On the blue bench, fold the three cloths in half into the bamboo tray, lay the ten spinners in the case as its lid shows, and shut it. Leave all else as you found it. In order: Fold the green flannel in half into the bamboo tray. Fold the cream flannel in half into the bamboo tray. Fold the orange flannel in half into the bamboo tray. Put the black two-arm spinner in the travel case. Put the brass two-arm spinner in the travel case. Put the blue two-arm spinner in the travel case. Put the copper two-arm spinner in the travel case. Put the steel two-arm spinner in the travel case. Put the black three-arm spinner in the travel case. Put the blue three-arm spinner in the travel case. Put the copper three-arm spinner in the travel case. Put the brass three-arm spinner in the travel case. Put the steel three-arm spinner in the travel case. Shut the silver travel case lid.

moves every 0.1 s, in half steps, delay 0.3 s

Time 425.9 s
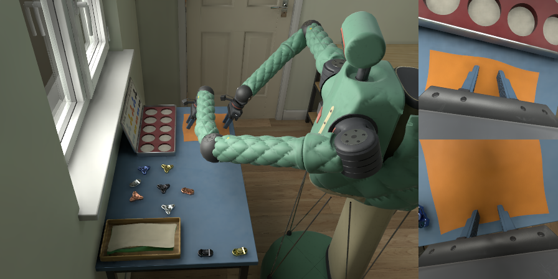C539 R532803656458591498496500600040e647693720 L482803654457590498495500600040e517737529

R500500498 L500502496
R498502498 L498504496500500498500
hold
R500500498 L500502498500500500500
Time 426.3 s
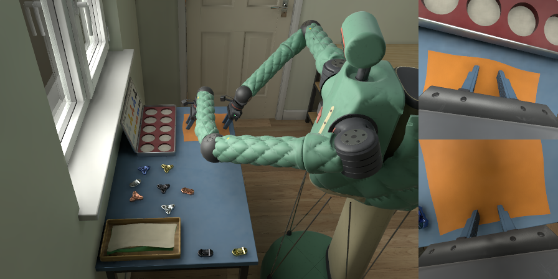C539 R532803656458591498496500600040e646693720 L482803654457590498495500600039e517737529

R500500498500498500494 L500504498500500500494
hold
R498502498
L500502496
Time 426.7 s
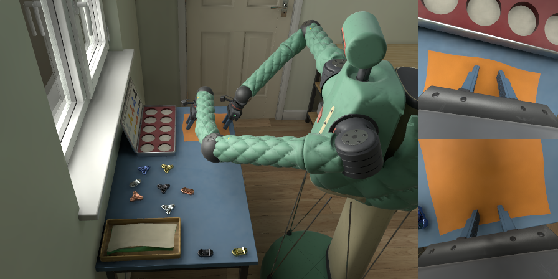C539 R532803656458591498495500600040e646693720 L482804654458591498496500600040e518737529

R500500498500502502497 L500502496500500500496
hold
R500502500500500500495 L500504496500500500495
L500502496
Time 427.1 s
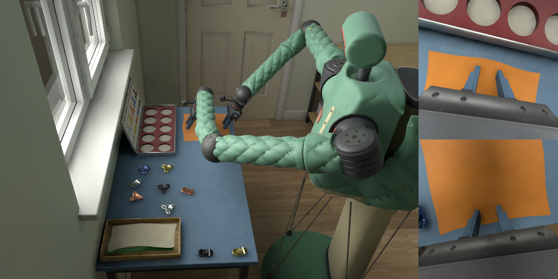C539 R532803656458591498495500600032e645693720 L482804654458591498496500600032e518737529

R500500498500500500496 L500502496500500500495
R502500498
R502502498500500500495 L498504496500500500496
hold
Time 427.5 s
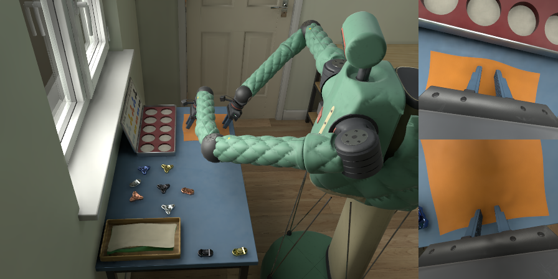C539 R532803656458591498495500600025e645693720 L482804654458591498496500600024e518737529

R500502498500500500496 L500502496500498500495
hold
R502500498500500500494 L500502496500500500496
R502502498 L500504496
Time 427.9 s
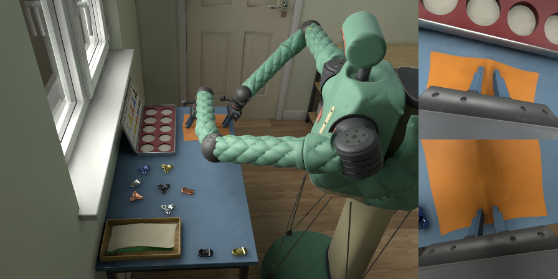C539 R532803656458591498495500600018e645693720 L482804654458591498496500600017e518737529

R502502498500500500497 L500504496500500500495
hold
R502502498500500500497 L500502496500500500497
hold
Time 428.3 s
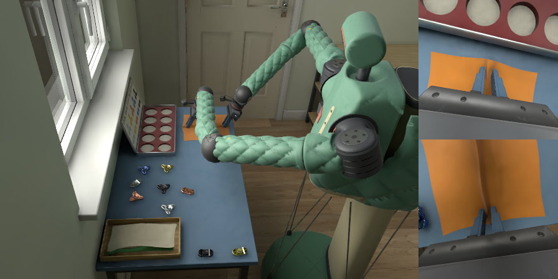C539 R532803656458591498495500600011e645693720 L482804654458591498496500600010e518737529

R500502498500500500497 L500504496500500500497
hold
hold
L500502498
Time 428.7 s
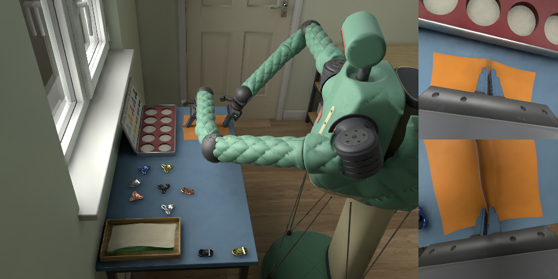C539 R532803656458591498495500600002e645693720 L482804654458591498496500600002e517737529

hold
R502502500500500500490 L500504496
hold
hold
L500502496
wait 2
R502496500 L500498496
R502490500 L500490496
R500478498 L500478496500498500500
R502466496 L500466498
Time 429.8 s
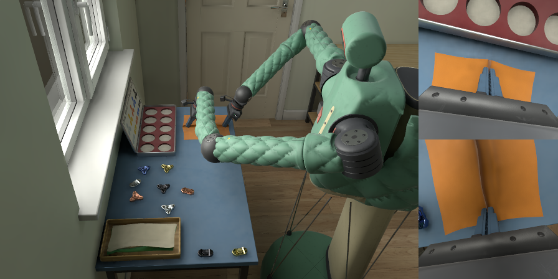C539 R532803656458591498495500600002e646693720 L482804654458591498496500600002e517737529

R504456496 L502456498
R502452496 L502452496
R502452498 L502450496
R500452498 L502452498e496476512
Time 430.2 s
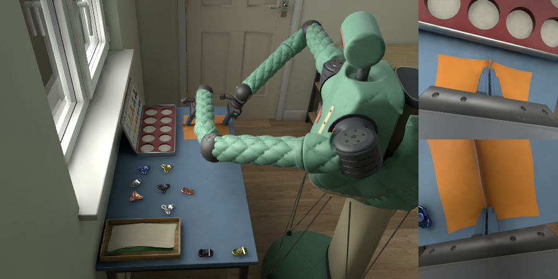C539 R532799656458591498495500600002e649692720 L482799654458591498495500600002e516735528

R500452498 L502452498
R502452498 L500450498
R500452498 L500450498
R500452494 L500452494
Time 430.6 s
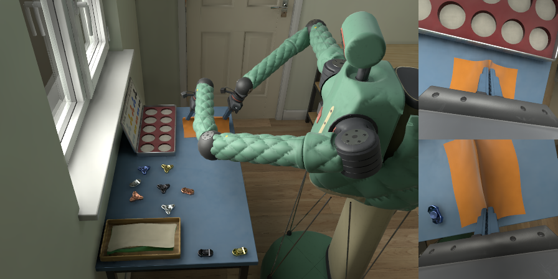C539 R532790656458591498495500600002e653692720 L482790653458591498495500600002e514732528

R498454490 L496452490
R493456486 L491456486
R489456482 L489456482e494480498
R489458478 L489458478e492480496
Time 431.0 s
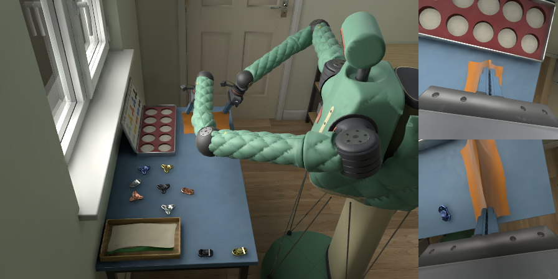C539 R531779655458591498495500600002e657691720 L482779653458591498495500600002e512727527

R489462480 L489462480e494482496
R491468482 L491468482
R493476486 L493476486
R496484492 L496484490
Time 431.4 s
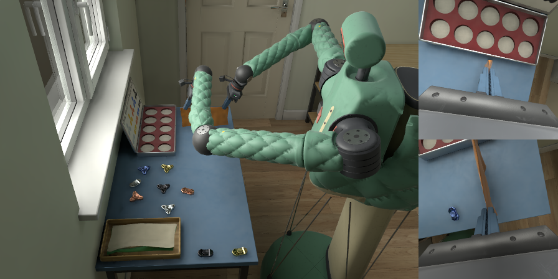C539 R529770652458591498495500600002e654690720 L479771649458591498495500600002e509722523

R500490496 L500490496
L502494498
hold
hold
